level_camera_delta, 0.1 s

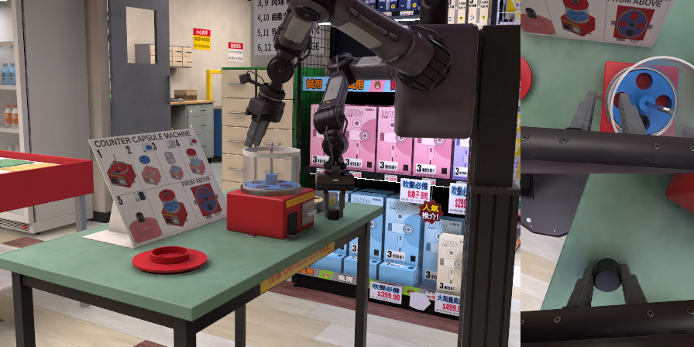R 226 402 1718, 0 100 0, -100 0 1, 33. L -18 165 1533, -34 92 21, 52 0 85, 30. Base. Camera 420, 0 16 99, 100 -1 0

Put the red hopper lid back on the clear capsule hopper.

R500501500500500500492 L482488473500494500540 B500500500
